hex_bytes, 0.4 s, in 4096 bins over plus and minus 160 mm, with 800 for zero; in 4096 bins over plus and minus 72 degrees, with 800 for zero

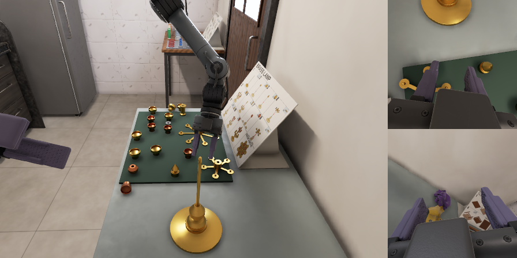R -167 167 212, 98 17 -10, 8 -79 -61, 94. L 45 505 620, -17 77 -62, -96 0 27, 46. Base. Camera 597, 2 55 84, 100 -3 0

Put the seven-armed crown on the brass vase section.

80080080080080080000047495253B86080477B83B800800800
